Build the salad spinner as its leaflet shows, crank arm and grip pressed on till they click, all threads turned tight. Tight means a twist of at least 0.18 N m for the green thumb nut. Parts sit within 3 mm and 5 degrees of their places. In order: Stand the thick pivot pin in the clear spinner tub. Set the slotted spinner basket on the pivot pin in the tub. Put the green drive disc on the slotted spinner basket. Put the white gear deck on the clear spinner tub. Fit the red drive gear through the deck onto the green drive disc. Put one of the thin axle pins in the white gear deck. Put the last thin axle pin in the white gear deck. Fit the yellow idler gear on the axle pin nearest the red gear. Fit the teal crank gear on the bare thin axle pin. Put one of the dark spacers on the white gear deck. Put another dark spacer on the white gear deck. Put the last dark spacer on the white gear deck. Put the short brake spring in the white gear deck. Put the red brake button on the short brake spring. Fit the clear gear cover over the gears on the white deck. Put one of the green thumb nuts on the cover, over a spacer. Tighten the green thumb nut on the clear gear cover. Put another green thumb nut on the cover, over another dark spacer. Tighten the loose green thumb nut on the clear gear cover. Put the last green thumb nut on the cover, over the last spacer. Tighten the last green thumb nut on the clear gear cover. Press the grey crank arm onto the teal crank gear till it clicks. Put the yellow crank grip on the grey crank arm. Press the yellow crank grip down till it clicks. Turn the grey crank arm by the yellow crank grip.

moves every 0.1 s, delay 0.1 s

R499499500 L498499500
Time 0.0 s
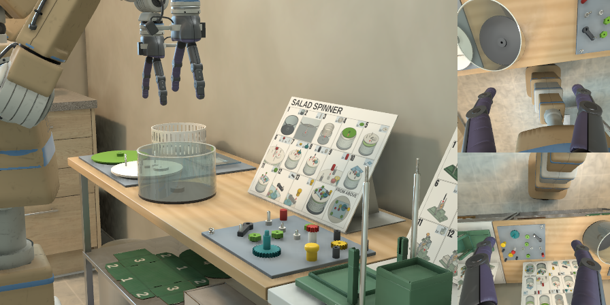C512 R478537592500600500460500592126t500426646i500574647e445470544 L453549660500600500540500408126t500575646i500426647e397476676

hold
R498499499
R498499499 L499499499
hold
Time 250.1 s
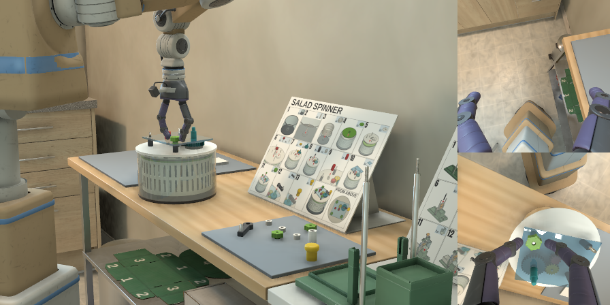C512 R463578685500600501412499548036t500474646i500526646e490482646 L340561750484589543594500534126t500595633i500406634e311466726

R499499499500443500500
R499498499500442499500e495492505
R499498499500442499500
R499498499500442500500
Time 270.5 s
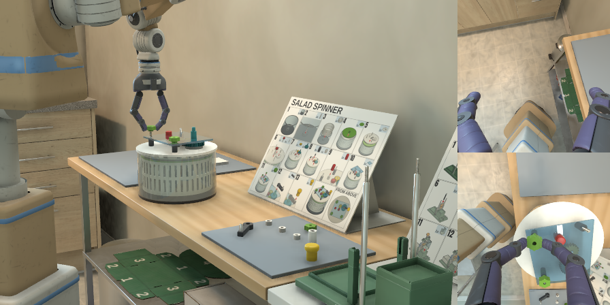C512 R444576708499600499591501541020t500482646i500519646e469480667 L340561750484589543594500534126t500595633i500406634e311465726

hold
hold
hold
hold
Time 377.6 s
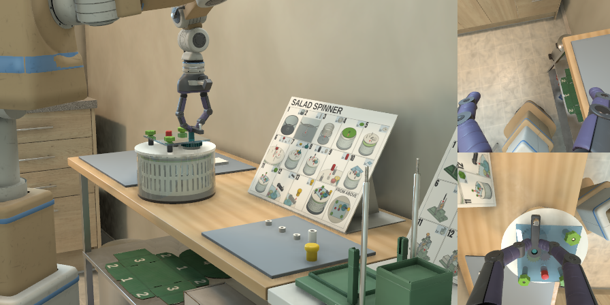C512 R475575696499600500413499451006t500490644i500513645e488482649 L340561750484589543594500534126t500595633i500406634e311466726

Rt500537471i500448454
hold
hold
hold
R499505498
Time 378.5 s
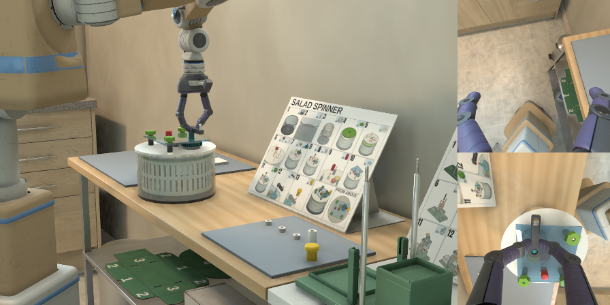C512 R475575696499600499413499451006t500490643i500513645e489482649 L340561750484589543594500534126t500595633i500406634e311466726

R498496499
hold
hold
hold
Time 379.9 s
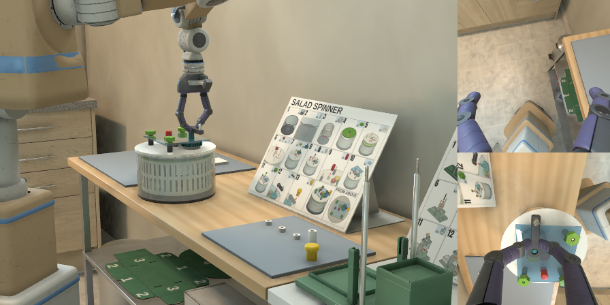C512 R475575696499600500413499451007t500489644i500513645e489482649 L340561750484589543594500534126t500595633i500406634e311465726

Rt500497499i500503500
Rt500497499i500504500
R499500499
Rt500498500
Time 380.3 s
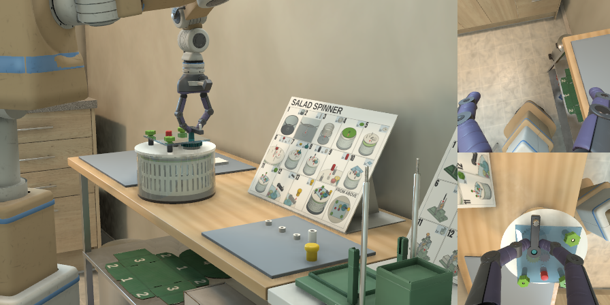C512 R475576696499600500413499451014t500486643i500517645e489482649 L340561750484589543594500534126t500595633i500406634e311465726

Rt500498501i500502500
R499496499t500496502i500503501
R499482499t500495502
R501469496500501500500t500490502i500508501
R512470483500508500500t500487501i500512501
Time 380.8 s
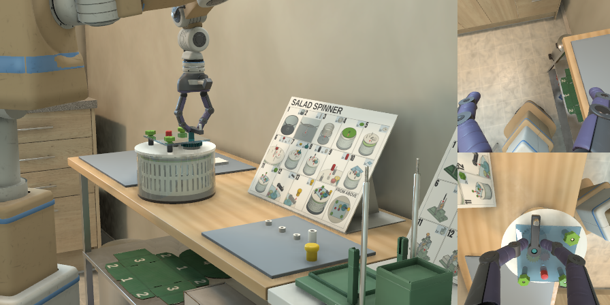C512 R476571696499600500413499451022t500481645i500520646e489479647 L340561750484589543594500534126t500595633i500406634e311465726

R525481468500516500500e517491469
R536495455500523500500e523499456
R541506448499527500500
R540514444499528500500t500499500
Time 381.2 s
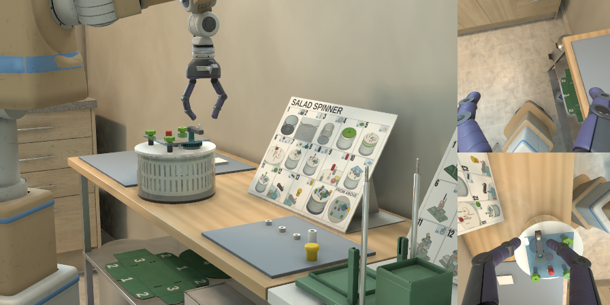C512 R487566682499600501403499474044t500469646i500530647e498478630 L340561750484589543594500534126t500595633i500406634e311465726

R539518443499529500500
R536519444499528500500
R535519444499528499500
R535520443500528499500
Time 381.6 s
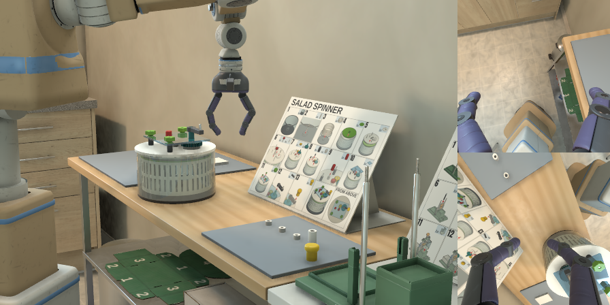C512 R504574659498600500401499515045t500469646i500531647e503486606 L340561750484589543594500534126t500595633i500406634e311466726

R535520442500528499500
R534520441499528499500
R530519441499528499500
R528519439500528499500
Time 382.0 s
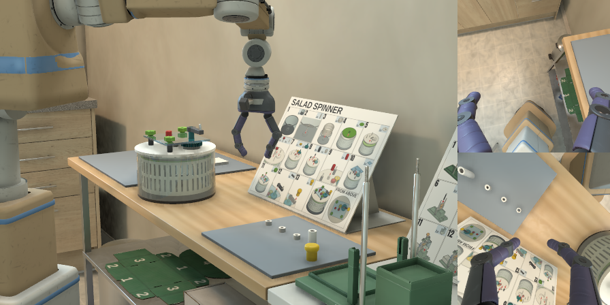C512 R518583635499600500415499553046t500469646i500531647e501493587 L340561750484589543594500534126t500595633i500406634e310466726

R526519438500528499500
R524518438499528499500
R522518438499528499500
R520519436500528499500
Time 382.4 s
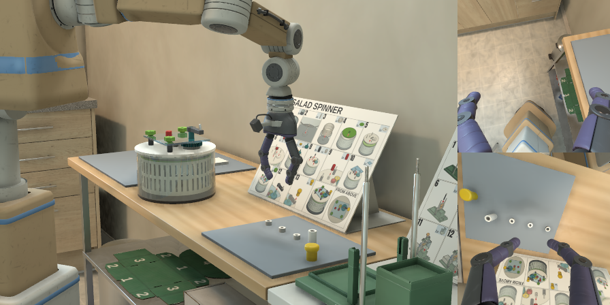C512 R530592608499600500444500583046t500469646i500531647e496497574 L340561750484589543594500534126t500595633i500406634e310466726

R518519437500528499500
R517519435500528499500e499497498
R515518439500527499500e505494508
R512514450500521499500e506498512
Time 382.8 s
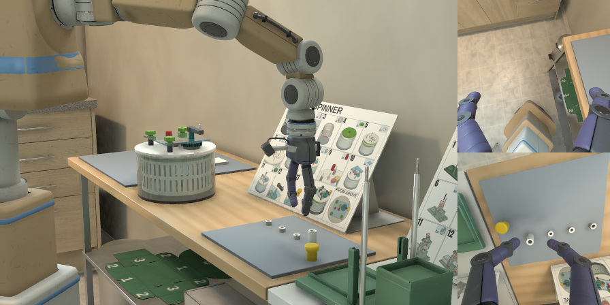C512 R538600582499600500482499598046t500469646i500531647e495496572 L340561750484589543594500534126t500595633i500406634e310466726

R508510463500515499500e505503511
R503504482500508499500
hold
hold
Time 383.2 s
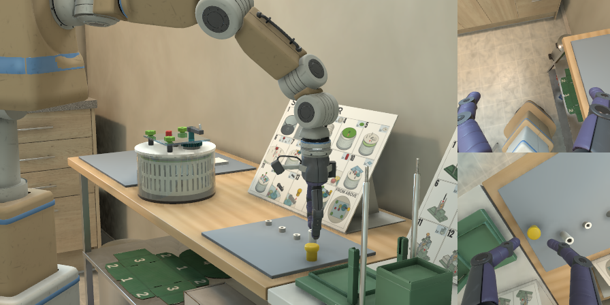C512 R541604569500600500501500600046t500469646i500531647e497497575 L340561750484589543594500534126t500595633i500406634e310466726

hold
hold
hold
hold
R498497501
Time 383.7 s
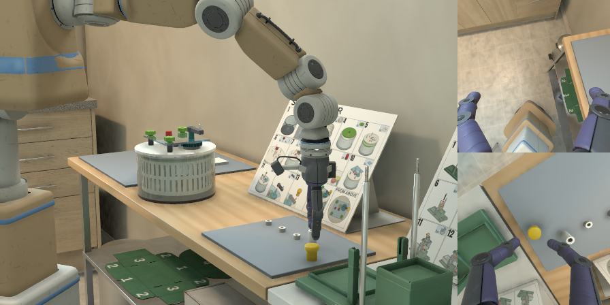C512 R541604569500600500501500600046t500469646i500531647e496497575 L340561750484589543594500534126t500595633i500406634e310466726

hold
hold
hold
R499512499
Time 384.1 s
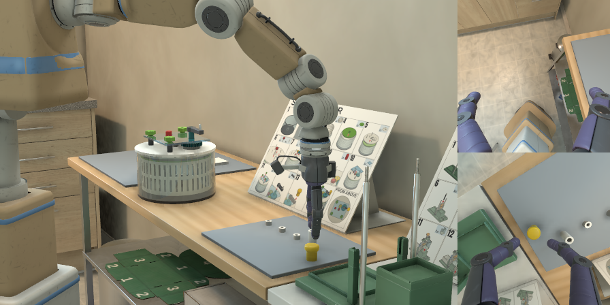C512 R541604569500600500501500600046t500469646i500531647e496496575 L340561750484589543594500534126t500595633i500406634e310466726

R499525499499500499500
R497527500
R495524501501500500500
R495515500
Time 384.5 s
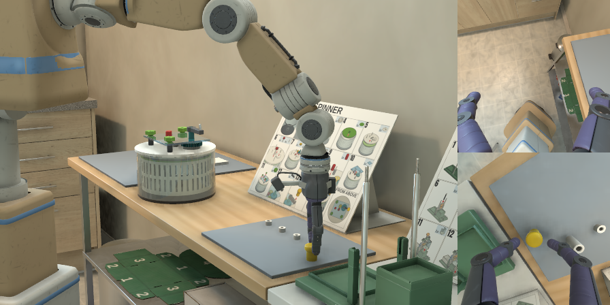C512 R541615569500600499501501600046t500469646i500531647e499504584 L340561750484589543594500534126t500595633i500406634e310466726

hold
R498499499
R498498500500500500500t500503500i500496500
Rt500505500i500495500
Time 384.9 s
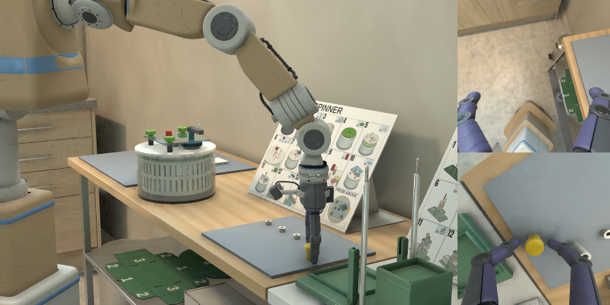C512 R541617569500600500501500600045t500469646i500531647e499507585 L340561750484589543594500534126t500595633i500406634e310466726

Ri500495500
Rt500505500i500495500
Rt500505500i500495500
Rt500505500i500495500
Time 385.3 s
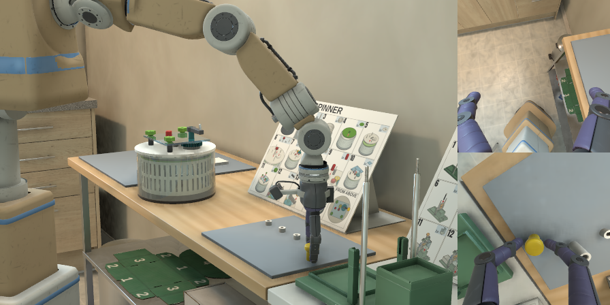C512 R541617569500600500501500600032t500475646i500524647e499507585 L340561750484589543594500534126t500595633i500406634e310466726

Rt500505500i500495500
Rt500504500i500495500
Rt500504500i500495500
Rt500504500i500495500
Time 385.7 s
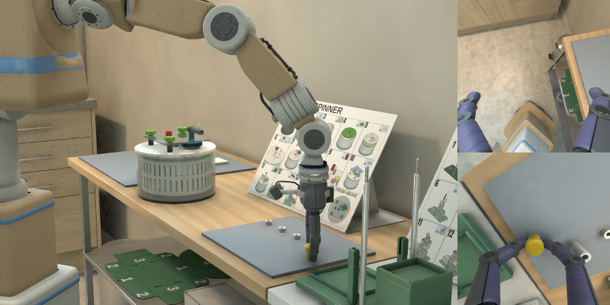C512 R541617569500600500501500600021t500481646i500519647e499507585 L340561750484589543594500534126t500595633i500406634e310466726

Rt500504500i500494500
Rt500508497i500487495
Rt500519491i500470485
Rt500529484i500458472
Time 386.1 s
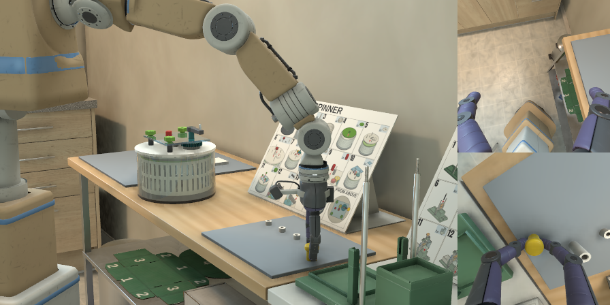C512 R541617569500600500501500600016t500483646i500516647e499507585 L340561750484589543594500534126t500595633i500406634e310466726

Rt500529484i500458472
R499491500t500525487i500462477
R499484500t500519492i500470485
R499480500t500513495i500479491
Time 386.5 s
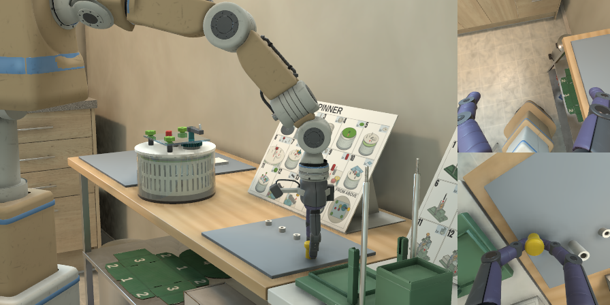C512 R541614569500600500501500600014t500485645i500515646e499503584 L340561750484589543594500534126t500595633i500406634e310466726

R497481500
R497487500t500513495
R498493500
hold
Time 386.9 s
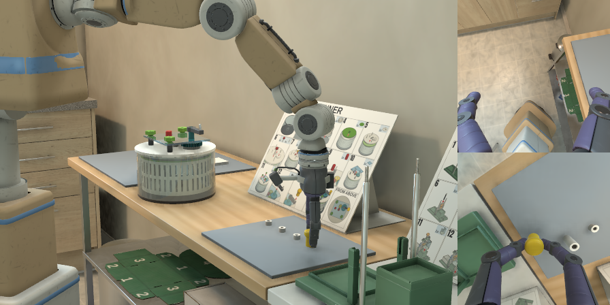C512 R541610569500600500501500600015t500484645i500516646e498498579 L340561750484589543594500534126t500595633i500406634e310466726

hold
R494492515500499500500
R489485533500497500500
R484478550500494500500t500515493i500477489e496486488
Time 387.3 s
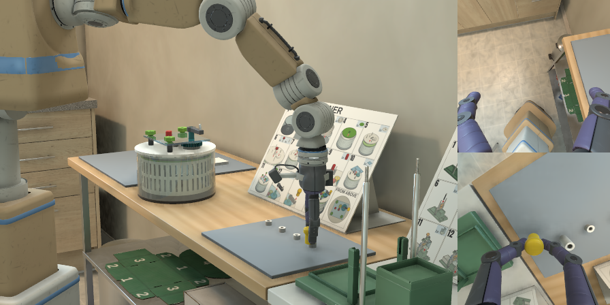C512 R539607575500600500499500600015t500484645i500516646e497496576 L340561750484589543594500534126t500595633i500406634e310466726

R482474558500493500500t500519492i500472486
R480473561500492500500t500522490i500468483
R479474562500492500500t500524488i500465480
R477474563500493500500t500526486i500461476
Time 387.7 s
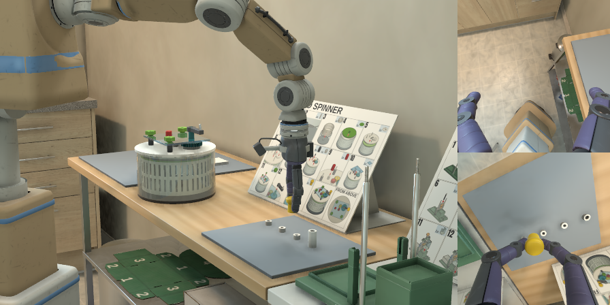C512 R531597601501600500488500599014t500485645i500516646e496493574 L340561750484589543594500534126t500595633i500406634e311466726

R475475562501493500500t500529484i500458472
R473475560501493501500t500528484
R471475561501492501500
R470475559500492500500
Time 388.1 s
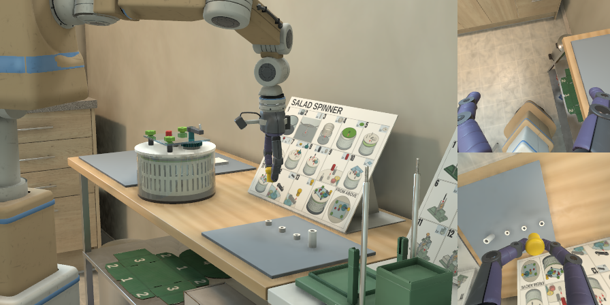C512 R521587627501600501478499597013t500486644i500516646e500493583 L340561750484589543594500534126t500595633i500406634e311466726

R468475556500493500500
R466474557500493500500
R465476555500493500500e507497548
R463476554501493501500t500525487i500460475e503488552 Le500501500
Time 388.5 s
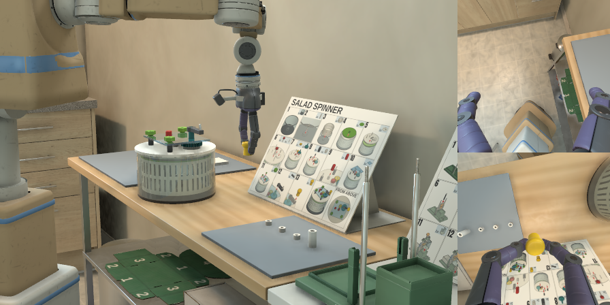C512 R508577651502600501467499595013t500486644i500516646e503493600 L340561750484589543594500534126t500595633i500406634e311466726

R461474554501493500500t500519491i500467482e498477555
R460474552500493500500t500513495i500475489e493471558
R459474550500492500500t500511496i500478491e486466559
R458476549500492500500e479461557
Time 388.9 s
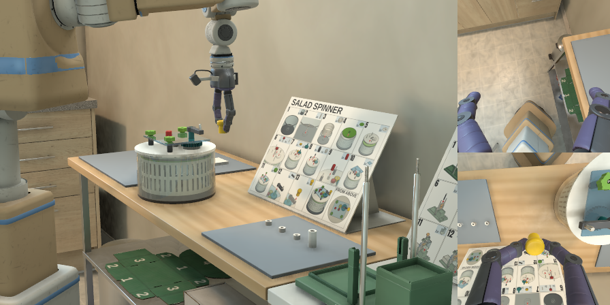C512 R494568671502600502459499591014t500485645i500516646e502486617 L340561750484589543594500534126t500595633i500406634e310466726

R462481543500494500500t500514494i500476489e476468550
R473493531501496500500t500518492i500472486e481485536
R485507515501497501500t500521490i500468482
R494509504t500517492i500472486
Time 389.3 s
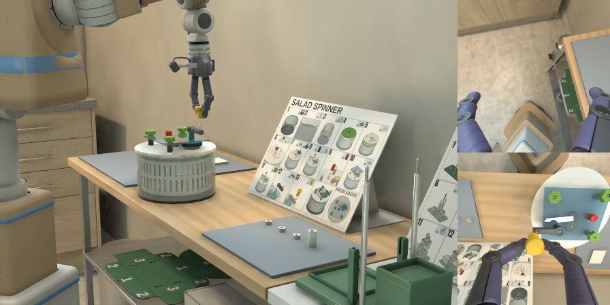C512 R480564687502600502452500587014t500485645i500516646e494474638 L340561750484589543594500534126t500595633i500406634e311466726

Rt500512495i500479490
R499499499
hold
Rt500513495
hold
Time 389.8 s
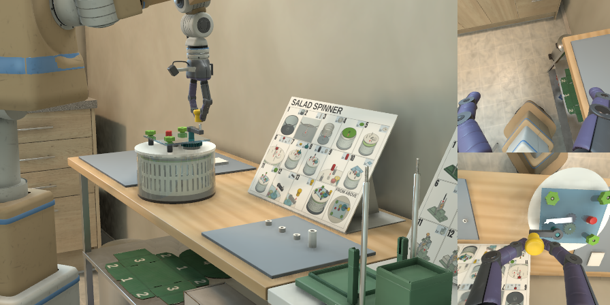C512 R480565688502600502451499587015t500484645i500516646e494475639 L340561750484589543594500534126t500595633i500406634e311466726

R499499498
hold
hold
hold
R500499498499500499500
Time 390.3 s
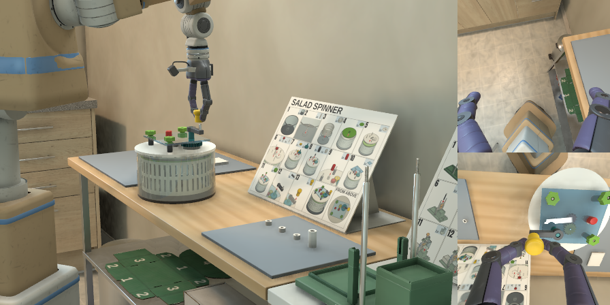C512 R480565687502600502451499587015t500484645i500515646e494475638 L340561750484589543594500534126t500595633i500406634e311466726

R501500497
R501502498499500500500
R500504499
R499508499
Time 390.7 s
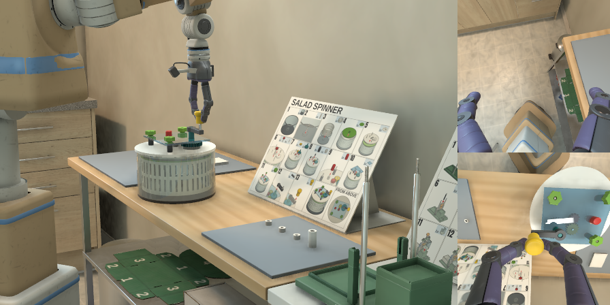C512 R481567687502600501451500587015t500484645i500515646e494475639 L340561750484589543594500534126t500595633i500406634e311466726

R498510499
R498506499
R498501499
hold
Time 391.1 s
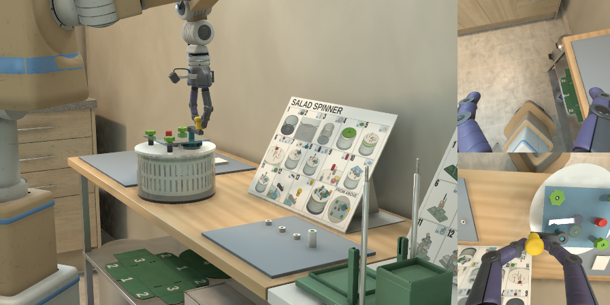C512 R480570687502600501451500587015t500484645i500515646e494477640 L340561750484589543594500534126t500595633i500406634e311466726

hold
hold
R500500498502500501500t500516493i500475488
R501502496504500502500t500519491i500470485
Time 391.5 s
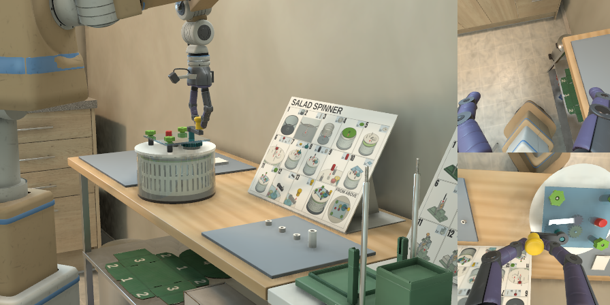C512 R480570687501600502451499587015t500484645i500515646e494478639 L340561750484589543594500534126t500595633i500406634e311466726

R501504495505500502500t500520491i500470484
R500504496505500502500i500469484
R500506497503500502500t500522489i500466481
R500508498t500526486i500461476
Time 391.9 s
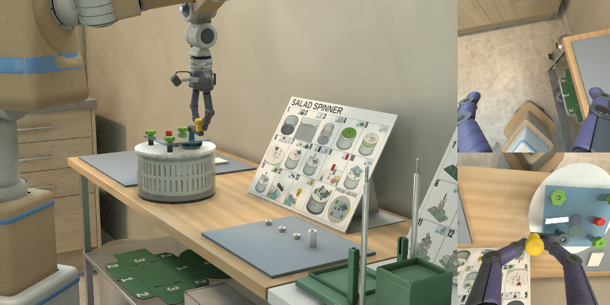C512 R481572686498600509451492587013t500485645i500515646e497480633 L340561750484589543594500534126t500595633i500406634e311466726

R500509498t500529483i500457471
R499509498t500532480i500454466
R498507497t500533477i500453462
Rt500536474i500450457
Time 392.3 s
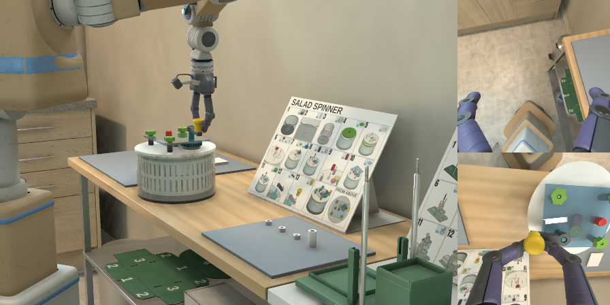C512 R481574686498600509451491587000t500494641i500504640e497481633 L340561750484589543594500534126t500595633i500406634e311466726

R499505498t500530478i500458463
hold
Rt500494505i500506506
Rt500495505i500505506
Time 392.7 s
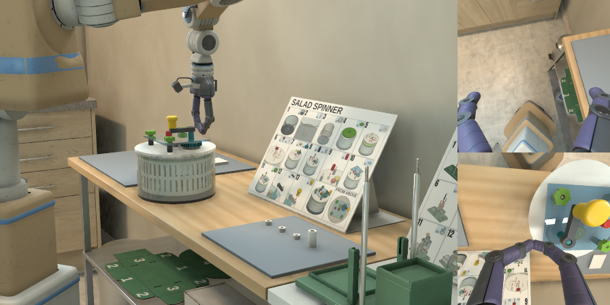C512 R481575686498600508451492587000t500493642i500503642e497481634 L340561750484589543594500534126t500595633i500406634e311466726

Ri500504505
Rt500501501i500500502
Rt500504501i500497501
R498499499
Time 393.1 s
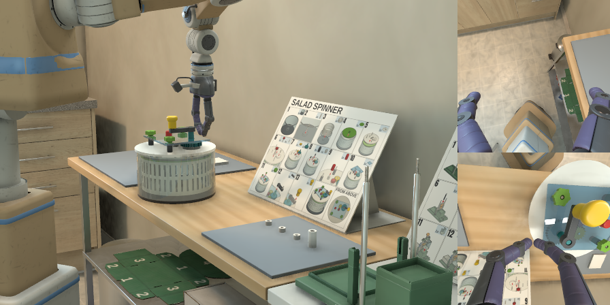C512 R481575686498600508451492587000t500491646i500506647e497481634 L340561750484589543594500534126t500595633i500406634e311466726

R498500499t500505500
R498497500498500499500t500517491i500475486
R497493502496500498500t500528482i500460470
R497492503495500497500t500519489i500471482
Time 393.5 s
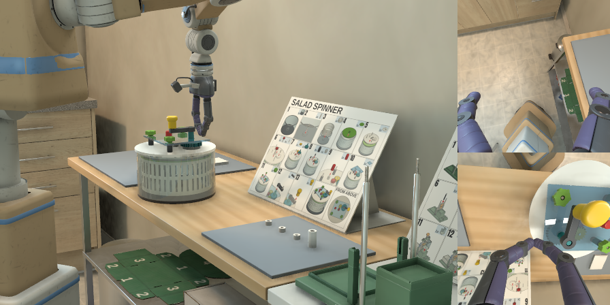C512 R481574686499600505451495587000t500495645i500505647e496481636 L340561750484589543594500534126t500595633i500406634e311466726

R497494502495500497500t500515491i500475484
R497496501t500508495i500484491
R498497499499500499500t500501498i500494497
Rt500500499i500497498
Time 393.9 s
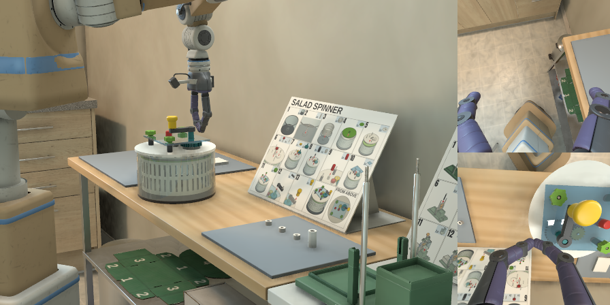C512 R480573687502600501451500587000t500493645i500505646e494479640 L340561750484589543594500534126t500595633i500406634e311466726

hold
Ri500497498
R498490500t500501499i500499499
R498478499t500498500i500503500
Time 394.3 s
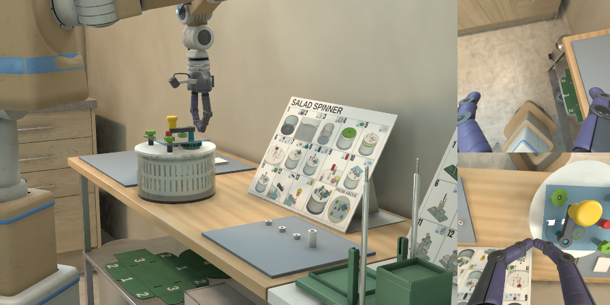C512 R480572687502600501451500587000t500492645i500505646e494479640 L340561750484589543594500534126t500595633i500406634e311466726

R498470499t500495500i500506501
R497468500i500507501
R493475501500489500500i500504501
R487486502499473500500t500500501
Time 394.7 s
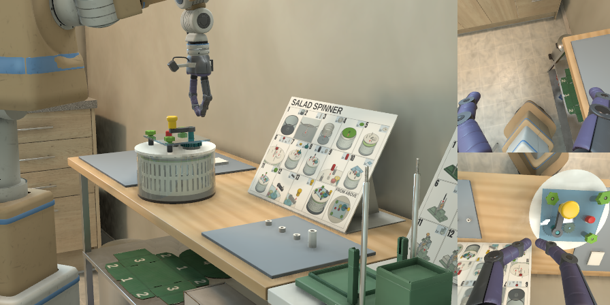C512 R479560687502600501446500584008t500487645i500512647e493473638 L340561750484589543594500534126t500595633i500406634e311466726

R483494504499463500500e491491511
R481498505499459500500t500502501i500499500e489492514
R481499505499458500500e489493514
R480499504499458500500t500501500
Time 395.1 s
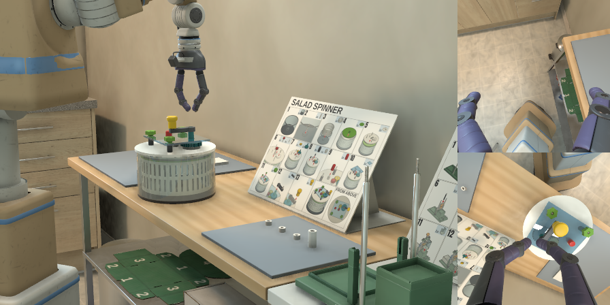C512 R473559689501600501412501548006t500488646i500511647e491470641 L340561750484589543594500534126t500595633i500406634e311466726

R479500504499457501500
R479500505500457501500i500499500
R481500505500459501500t500501500
R481499505500459500500
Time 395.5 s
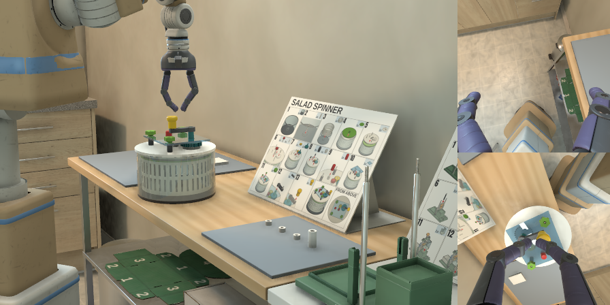C512 R464560692500600500402500481005t500489646i500510647e486468647 L340561750484589543594500534126t500595633i500406634e311466726

R487499503500472500500
R493499500500487500500
hold
hold
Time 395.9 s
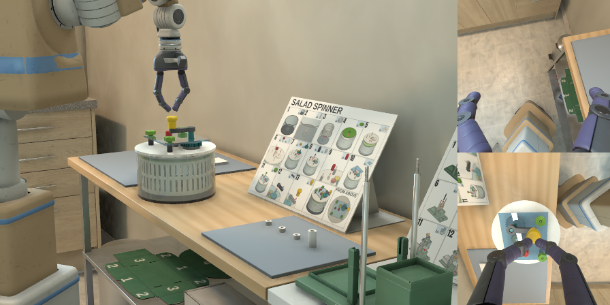C512 R461560693500600500410500456004t500490646i500510647e484467649 L340561750484589543594500534126t500595633i500406634e311466726

hold
hold
R500501499
R500504499
R500505499
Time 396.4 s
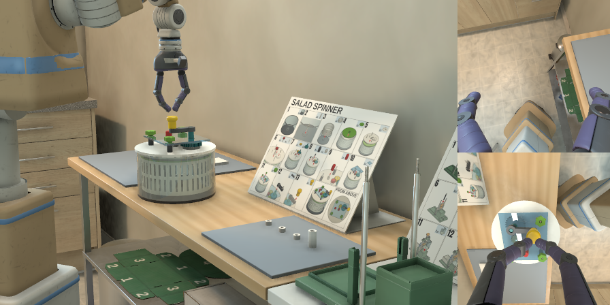C512 R461561693500600500410500456004t500490646i500510647e484468649 L340561750484589543594500534126t500595633i500406634e311466726

R499505499
R497505499501500498500
R495505498503500496500
R494504497503500495500e494498506
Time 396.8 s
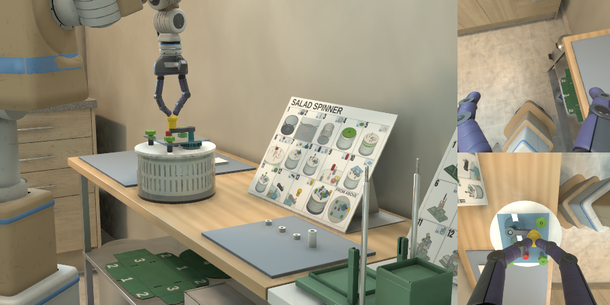C512 R461563693502600501410502456004t500490646i500510647e484469650 L340561750484589543594500534126t500595633i500406634e311466726

R495504497503500495500i500499499
R497506498
R499507498500500499500
R500509498t500503499i500502501
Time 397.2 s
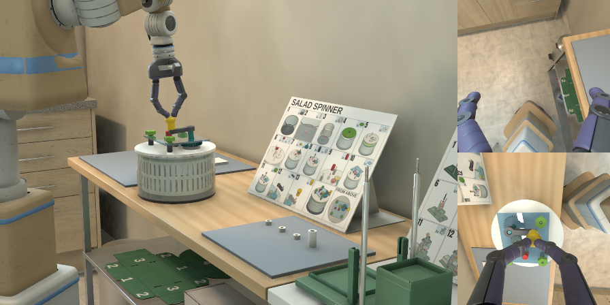C512 R459565692507600504410508457003t500488647i500508645e482468652 L340561750484589543594500534126t500595633i500406634e311466726

R500510499i500502502
Rt500506497i500497499
Rt500513494i500486494
Rt500521489i500475487
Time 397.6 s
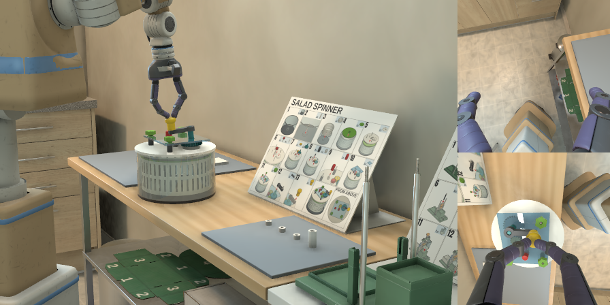C512 R459565692508600504410509457003t500488646i500508644e482469652 L340561750485589543594500534126t500595633i500406634e311466726

Rt500529484i500467478
Rt500528483i500469477
Rt500527484i500470478
R496507496499500501500t500526485i500472480
